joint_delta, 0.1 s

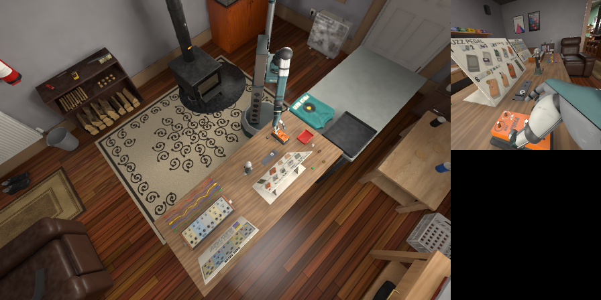R joints 87 38 117 -33 60, 125 -618 92, 54 -49 -68, -66 -75 2, 46, tips 15 6 121, 15 90 126, 6 43 74. Torso joints 640. Base. Camera -101 -1498 1551, -13 41 -90, 99 15 -7

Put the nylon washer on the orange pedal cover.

R500496501504500486t501509486i501489483m500500499
